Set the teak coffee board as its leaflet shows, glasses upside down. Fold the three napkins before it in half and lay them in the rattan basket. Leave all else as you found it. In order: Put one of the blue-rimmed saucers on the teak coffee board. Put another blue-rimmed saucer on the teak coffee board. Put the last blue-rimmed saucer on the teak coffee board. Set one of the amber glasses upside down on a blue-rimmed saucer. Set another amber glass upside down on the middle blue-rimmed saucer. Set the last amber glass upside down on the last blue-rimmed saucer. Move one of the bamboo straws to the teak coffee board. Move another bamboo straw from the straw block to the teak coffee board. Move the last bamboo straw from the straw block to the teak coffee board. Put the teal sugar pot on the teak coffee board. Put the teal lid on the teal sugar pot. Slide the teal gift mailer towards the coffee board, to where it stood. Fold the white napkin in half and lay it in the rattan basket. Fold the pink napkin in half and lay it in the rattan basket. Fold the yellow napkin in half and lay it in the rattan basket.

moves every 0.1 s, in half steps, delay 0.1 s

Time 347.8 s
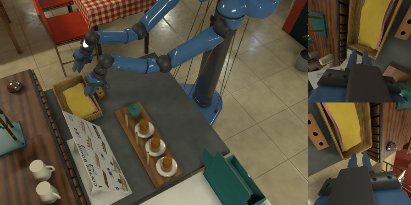C554 R398792520452584474426445460020e487768581 L421792477452584474574555540020e523766512

R500460500e500458500 L502460501e500460500
R500458500e500458500 L502458501e500458500
R502458501e500458500 L500458500e498458499
R502458501e500458500 L500458500e498458499
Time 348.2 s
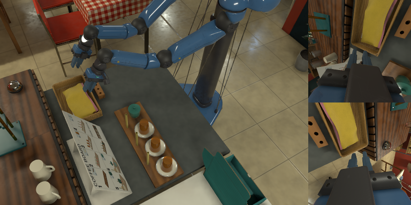C554 R398782520452584474426445460020e487759581 L421782477452584474574555540020e523757512

R500462500e500458500 L500462500e500458500
R500470500e502462501 L502470501e503462500
R502484501 L502484501
hold
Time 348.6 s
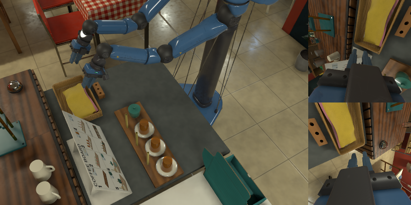C554 R398777521452584474426445460020e487752581 L421777477452584474574555540020e524749512

R500500500
hold
hold
R503498502500500500505 L504498501500500500505
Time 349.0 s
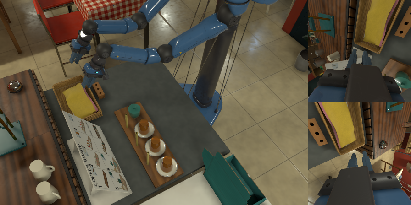C554 R398777520452584474426445460020e487752581 L421777477452584474574555540020e524749512

R516498509 L517498508
R531498519500500500514 L532500517500500500514
R549498532 L549500527
R560500540499500502509 L563500535499500502523
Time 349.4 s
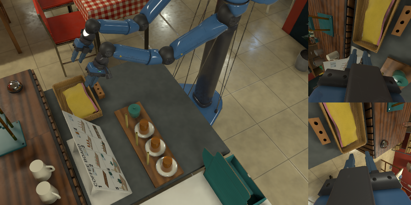C554 R404777524452584474426445461034e491759584 L427778481452584474574555540032e528757514

R565502544 L568500539
R566500545500500500509 L568500539500500500510
R566500545500500500500 L569502537500500500500
R566502542499500502510 L568502536499500502509
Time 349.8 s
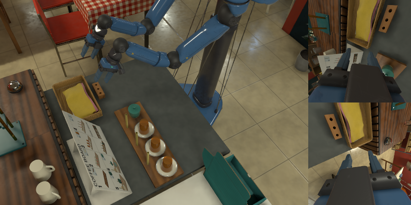C554 R418777534451583473427444461052e501771591 L443778489451583473573556540053e539769519

R566502542 L568502539
R565502544500500500509 L568502539500500500509
R566502545 L568502539
R566502545502500501509 L568500539500500500509
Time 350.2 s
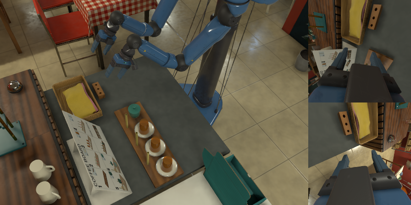C554 R435778545450582473428443461078e511780598 L460778499450582473572557539078e550778524

R565502544 L569502537499500502500
R566502542500500500509 L569502537499500502510
R566500542499500502500 L568502536
R563500543499500502505 L565502537500500500504
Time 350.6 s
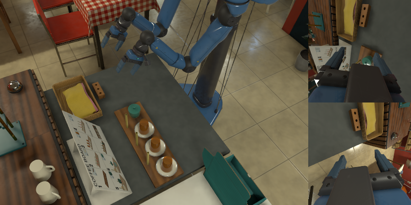C554 R449778555448581472429441462094e522786606 L475778507449581472572558539094e562785528

R551502536 L553502530
R536502525 L538500523500500500500
R519502512 L519500512
hold
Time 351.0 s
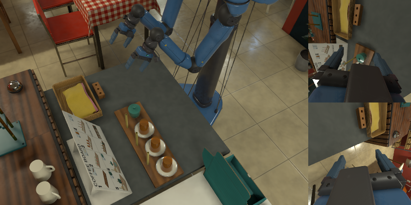C554 R456778559448581472429441462094e528789611 L482778511448581472571559539094e569787530

R498500499 L498502499
hold
hold
hold
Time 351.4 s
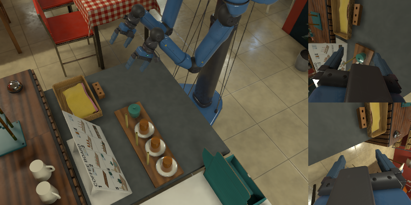C554 R456778559449581472428442462094e528789611 L482779511449581472571558539094e569787530

hold
hold
hold
hold
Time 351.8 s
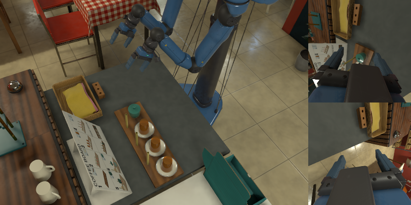C554 R456778559449581472428442462094e528789611 L482779511449581472571558539094e569787530

hold
hold
hold
hold
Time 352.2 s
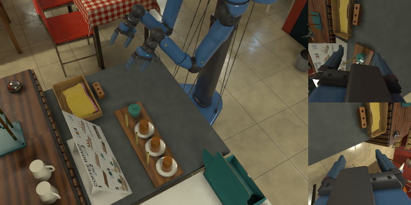C554 R456778559449581472428442462094e528789611 L482779511449581472571558539094e569787530

done
